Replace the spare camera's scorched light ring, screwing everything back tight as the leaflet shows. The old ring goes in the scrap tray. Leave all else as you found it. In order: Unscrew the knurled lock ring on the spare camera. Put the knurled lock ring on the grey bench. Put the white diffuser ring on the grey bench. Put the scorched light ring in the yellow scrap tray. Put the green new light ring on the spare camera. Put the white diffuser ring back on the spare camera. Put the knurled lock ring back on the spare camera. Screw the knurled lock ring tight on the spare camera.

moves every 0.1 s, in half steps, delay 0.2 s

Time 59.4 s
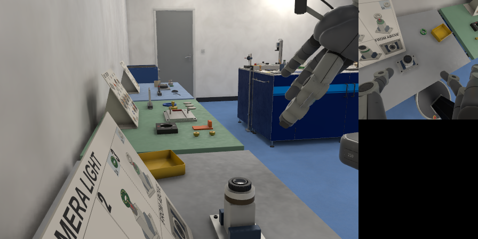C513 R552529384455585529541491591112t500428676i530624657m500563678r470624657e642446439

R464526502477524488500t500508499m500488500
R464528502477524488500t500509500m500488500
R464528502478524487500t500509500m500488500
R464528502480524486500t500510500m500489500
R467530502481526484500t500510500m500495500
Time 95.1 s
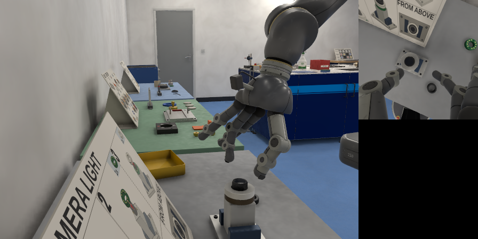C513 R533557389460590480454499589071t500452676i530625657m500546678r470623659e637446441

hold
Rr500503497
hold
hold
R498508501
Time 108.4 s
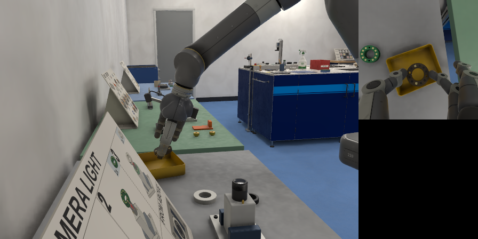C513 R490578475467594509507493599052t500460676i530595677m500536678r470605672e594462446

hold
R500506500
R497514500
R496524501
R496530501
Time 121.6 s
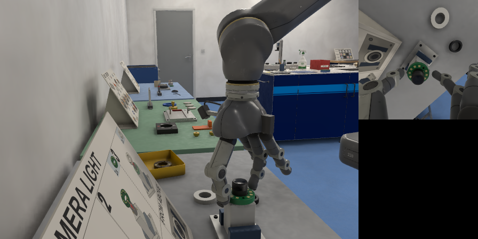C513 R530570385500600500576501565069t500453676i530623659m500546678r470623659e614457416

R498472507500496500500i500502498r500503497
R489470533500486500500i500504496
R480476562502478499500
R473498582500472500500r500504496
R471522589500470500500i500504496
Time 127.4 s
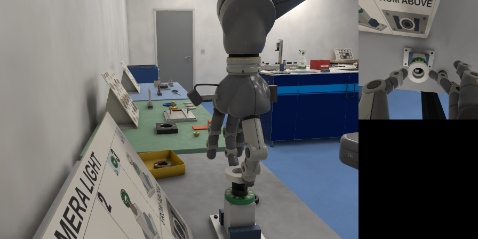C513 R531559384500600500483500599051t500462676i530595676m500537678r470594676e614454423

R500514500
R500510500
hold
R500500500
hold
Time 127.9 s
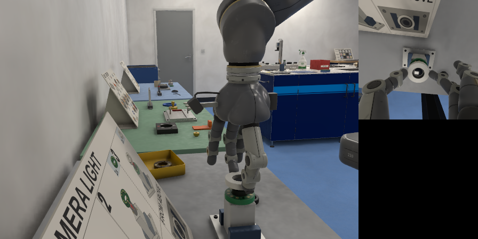C513 R531562384500600500483500599051t500462676i530595676m500537678r470594676e614455423

hold
R500506500
R500514500
R500518500
R500520500
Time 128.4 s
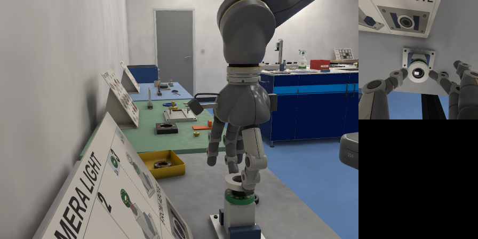C513 R531564384500600500483500599051t500462676i530595676m500537678r470594676e613455423

R500516500
R500510500
hold
hold
Rt500511498m500484497
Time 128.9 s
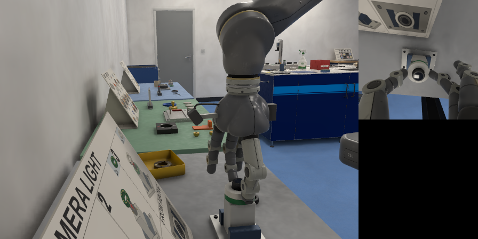C513 R531567384500600500483500599052t500462676i530595676m500537678r470594676e612456422

Rt500504499m500495499
Rt500499500m500501500
Rt500498500m500502500
Rt500497500m500503500
Rt500496500m500503500
Rt500492500i500514492m500506500r500514493
Ri500517491r500517491
Ri500517490r500521488
Rt500498500i500515490r500514491
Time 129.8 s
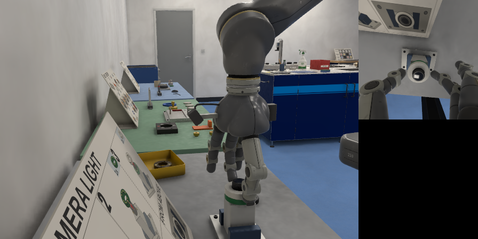C513 R531567384500600500483500599066t500454676i530606670m500544678r470605671e612456422

Ri500513490r500512491
Rr500508493
R500496500i500505496
R500484500
R502470506500496500500
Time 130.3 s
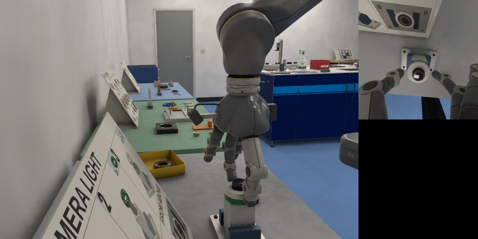C513 R531567384500600500483500599069t500452676i530623658m500545678r470623658e612456422

R513462534500488500500
R525464566500480500500
R534486585500476500500
R537516592502476499500
R535540589502474499500
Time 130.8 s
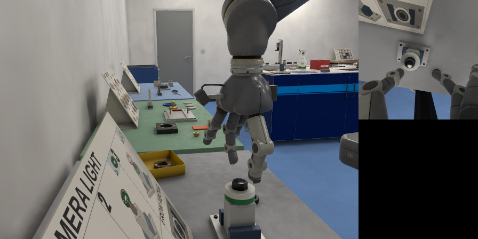C513 R536559397499600499470500595069t500452676i530625657m500545678r470624657e620451430

R534554585502474499500
R528568571502476499500
R520574554500478500500
R513562531500482500500
R506542513501490502500
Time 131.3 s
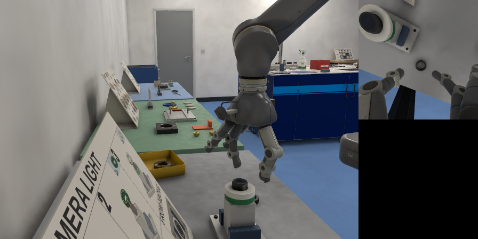C513 R544576418500600499447501585069t500452676i530625657m500545678r470624657e623449436

R503522503501496502500
hold
hold
R500512500t500504500m500496500
R499528498t500505500m500495500
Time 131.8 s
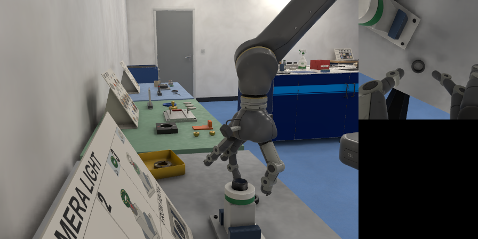C513 R545582419499600500443500582069t500453676i530625657m500545678r470624657e620450435

R499538498t500505500
R500540500t500502500m500497500
R500530500500500500500t500506499i500497502m500491499r500496504
R500516500t500502500i500500499m500497500r500501500
R500506500i500501499m500501500
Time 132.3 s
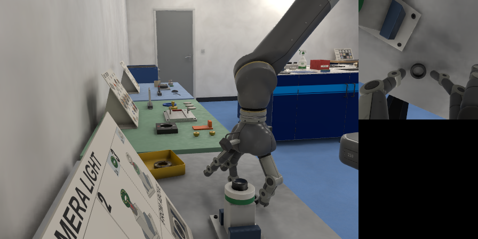C513 R545591419500600500443500582057t500458676i530623658m500538678r470624658e614452433

Rm500504501
Rt500499501m500504501
hold
Rt500503501m500497501
Rt500505500m500496500
Rm500495500
Rt500506500m500495500
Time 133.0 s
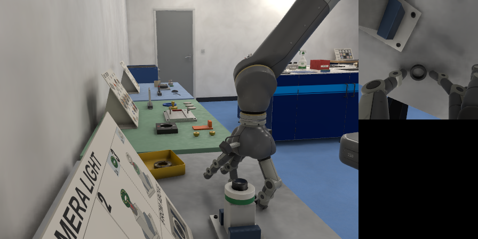C513 R545591419500600500443500582051t500461676i530625657m500536678r470623658e614452433

Rm500495500
Rt500505500m500495500
Rt500506500m500495500
Rm500495500
Rt500502500m500499500
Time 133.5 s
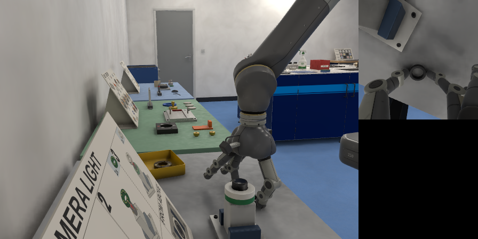C513 R545591419500600499443500582041t500466676i530625657m500530678r470623658e614452433

Rt500506498i500497502m500491497r500499500
Rt500511497i500493506m500483495r500496503
Rt500514495i500492506m500479493r500493506
R498500501t500514496i500492506r500494505
R498488501t500515496i500492506r500495504
R500474500501496502500t500514496i500492505m500480494r500495503
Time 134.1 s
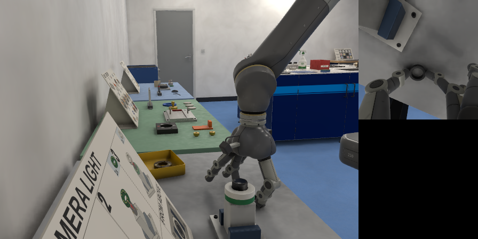C513 R545591419500600500443500582037t500467676i530615664m500528677r470614666e614453433

R499454493500486500500i500492505r500496503
R494438487500474500500i500492505
R489434475502466499500i500492505r500501499
R486434462502464499500i500492505
R481438453500464500500i500491504
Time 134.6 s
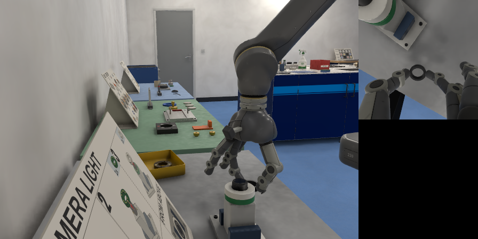C513 R543578416500600500429500571037t500467676i530604672m500528678r470607671e621450435

R480442449500462500500
R477446443502462499500
R474452440502464499500
R475458437499464498500
R475462434499464498500
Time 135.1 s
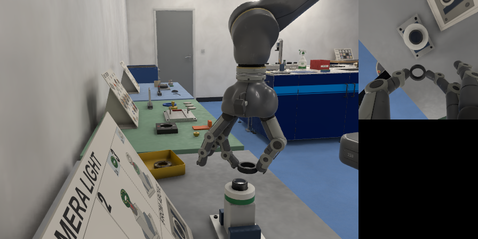C513 R537562401500600501409499541037t500467676i530595676m500528678r470603673e621450433

R474472433500464500500
R473486436500468500500
R483506459500478500500
R493520482498490501500
R499516496498496501500
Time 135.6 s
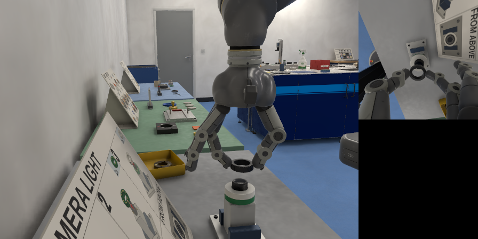C513 R531556385500600501401500511037t500467676i530595676m500528678r470603674e613454427

hold
hold
hold
R498504501
R498508501
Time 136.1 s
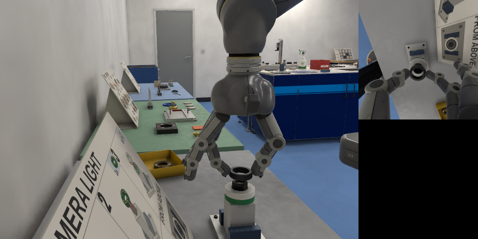C513 R531558384500600500400500509037t500467676i530595676m500528678r470603674e613454427

R498512501
R498514501
R500514500
R500510500
hold
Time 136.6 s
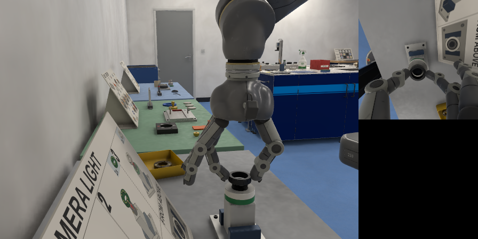C513 R530562384500600500400500510037t500467676i530595676m500528678r470603674e611455426

hold
hold
R500502500t500518494m500473490
R500506500t500519494m500472489
R500506500t500520494m500471489
R500506500i500500501
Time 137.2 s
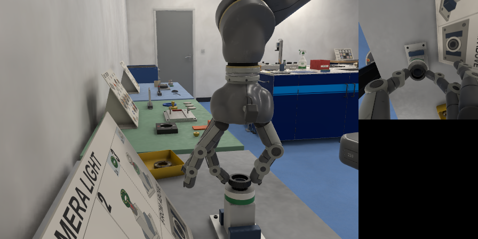C513 R530563384500600500400500509037t500468675i530595676m500528677r470603674e611455426

R500504500500504500500
R500500500500510500500
R500500500500524500500
R500502500500542500500
R498502501500566500500
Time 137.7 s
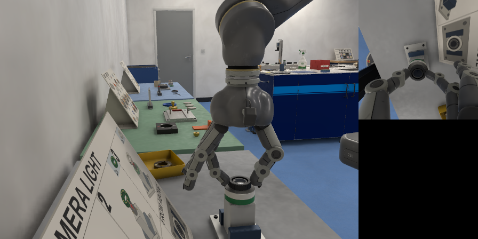C513 R530563384500600500401500516037t500468675i530595676m500528677r470603674e611455426

R498500501500586500500
R498500501498592501500
R500502503500594503500
R501502502501594502500
R500502500500594500500
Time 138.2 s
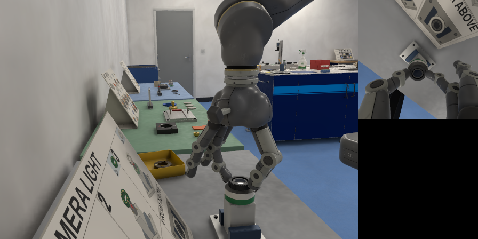C513 R530563384500600500438501578036t500468675i530595677m500528677r470603674e613455423

R498500501500594500500
R500502500500594500500
R500502500500594500500
R500500500500594500500
R500502500502592499500
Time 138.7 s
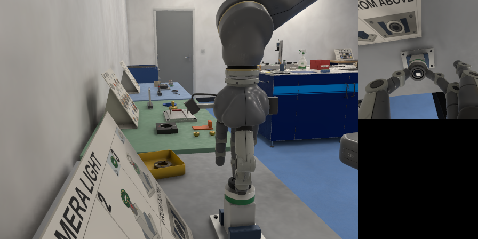C513 R530564385500600499525501597036t500468675i530595677m500528677r470603674e615455419

R500502500502594499500
R500502500500594500500
R500502500501586502500
R500502500500552500500
R498502501500518500500
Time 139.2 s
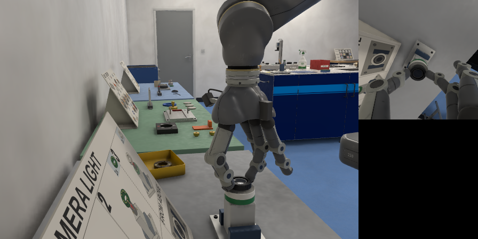C513 R531564385500600499592500540036t500468675i530595677m500528677r470603674e617456415

hold
hold
R498500501502498499500t500514496m500478493r500504498
R499500498502496499500t500505499m500492498r500502499
R499500498500490500500t500499500m500501500r500499500
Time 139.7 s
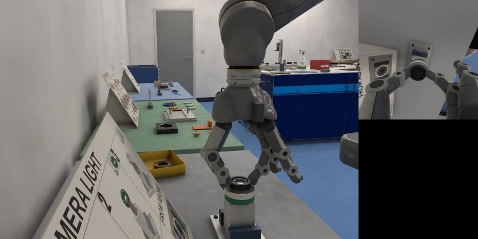C513 R531564385500600500597500525036t500468675i530595677m500528677r470603674e617456414

R499500498500480500500t500498500m500501500r500498501
R500500500500448500500t500497500m500502500
R500500500500414500500t500496500m500503500r500497502
R498500501500400500500t500494500i500514492m500505500r500511493
R498500501500398500500t500496500i500517491r500516489
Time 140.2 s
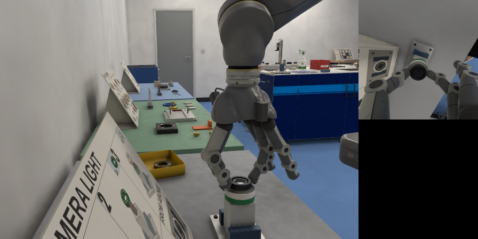C513 R531564384500600500585500553043t500466676i530595677m500532678r470603673e616456416

R500500500500398500500t500498500i500519489r500513491
R500498500500398500500i500514490r500507495
R500498500500398500500r500506495
R500500500500400500500i500505496
R502500499500402500500i500505496r500505496
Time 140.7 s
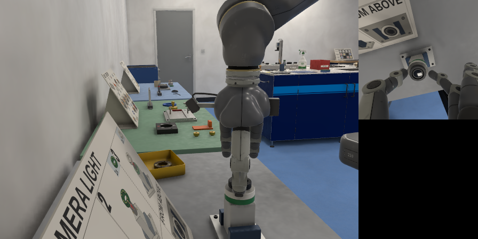C513 R530563384500600500501500600051t500462676i530616664m500536678r470617664e614455421

R500500500502402499500i500505496r500505496
R500500500502402499500i500505495r500505496
R500500500499404498500i500504496
R501500502499404498500i500504496
R501500502500404500500
